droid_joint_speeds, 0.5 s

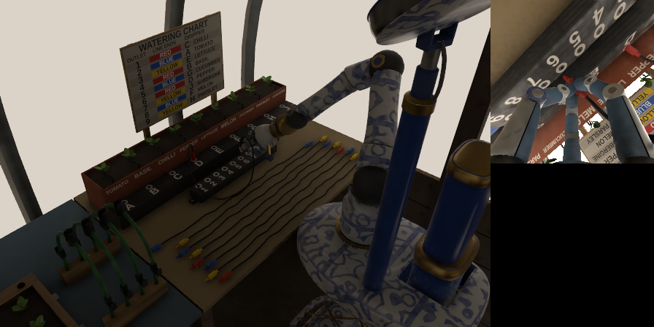R joints 67 47 58 124 16 -8 -73, 584 -56 83, 69 27 -67, 60 31 74, 2, tips 0 -2 144, 12 4 146, -10 5 146. Torso joints 490. Base. Camera -322 887 1037, 55 -57 -62, -73 -68 -1

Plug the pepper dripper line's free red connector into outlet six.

[0.01, 0.07, 0.00, -0.05, -0.01, 0.06, 0.00, 0.99, 0.000, 0.000, 0.000, 0.000, 0.000, 0.000, 0.000, 0.000, 0.000, 0.000, 0.000, 0.000, 0.000]
